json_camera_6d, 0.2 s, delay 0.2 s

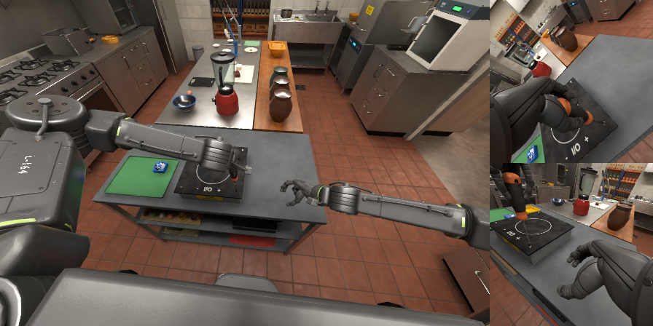R 152 124 601, -52 59 62, -15 -78 61, 44, tips 12 11 104, 20 67 105, 5 68 105, -8 34 55, -18 33 50. L -36 24 579, 0 64 77, -21 75 -62, 24, tips 13 -19 105, 20 -55 105, 6 -57 105, -9 -36 47, -18 -35 43. Base. Head 6 51. Camera 721, 0 -62 -78
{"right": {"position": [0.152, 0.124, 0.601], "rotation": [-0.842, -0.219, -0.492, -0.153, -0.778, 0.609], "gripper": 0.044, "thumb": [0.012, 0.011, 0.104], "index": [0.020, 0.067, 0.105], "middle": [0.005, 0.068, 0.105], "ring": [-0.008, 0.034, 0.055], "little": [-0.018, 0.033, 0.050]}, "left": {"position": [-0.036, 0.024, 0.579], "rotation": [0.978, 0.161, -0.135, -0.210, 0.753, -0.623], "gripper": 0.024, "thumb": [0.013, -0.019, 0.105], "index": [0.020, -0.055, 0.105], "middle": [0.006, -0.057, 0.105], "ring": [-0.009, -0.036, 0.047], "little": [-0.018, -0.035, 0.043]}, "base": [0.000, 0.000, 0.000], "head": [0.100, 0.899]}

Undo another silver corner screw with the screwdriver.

{"right": {"position": [0.153, 0.124, 0.601], "rotation": [-0.842, -0.220, -0.492, -0.153, -0.777, 0.610], "gripper": 0.044, "thumb": [0.012, 0.011, 0.104], "index": [0.020, 0.068, 0.105], "middle": [0.005, 0.067, 0.105], "ring": [-0.008, 0.034, 0.055], "little": [-0.018, 0.033, 0.050]}, "left": {"position": [-0.033, 0.024, 0.579], "rotation": [0.879, -0.373, 0.296, 0.477, 0.680, -0.558], "gripper": 0.009, "thumb": [0.015, -0.039, 0.099], "index": [0.019, -0.048, 0.104], "middle": [0.005, -0.046, 0.100], "ring": [-0.009, -0.035, 0.047], "little": [-0.018, -0.035, 0.043]}, "base": [0.000, 0.000, 0.000], "head": [0.100, 0.899]}
